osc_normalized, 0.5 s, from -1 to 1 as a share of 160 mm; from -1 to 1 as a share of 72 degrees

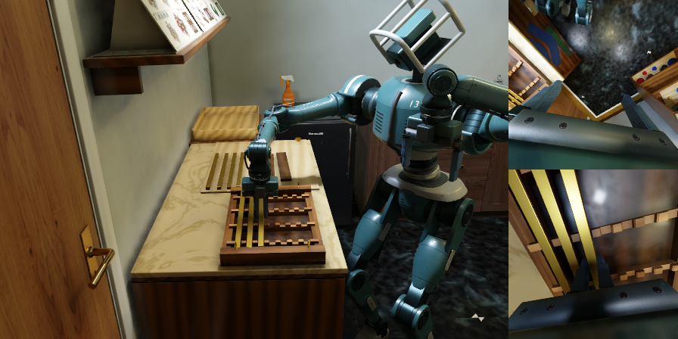R 563 -174 49, 0 -1 -100, -77 64 -1, 15. L 410 281 300, -1 0 -100, 0 100 0, 110. Base. Camera 1290 758 708, -56 -73 -39, -78 62 -4

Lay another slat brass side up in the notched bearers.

[-0.002, -0.003, -0.027, 0.004, -0.004, -0.001, 0.55, 0.000, 0.000, 0.000, 0.000, 0.000, 0.000, -1.00, 0.000, 0.000, 0.000]
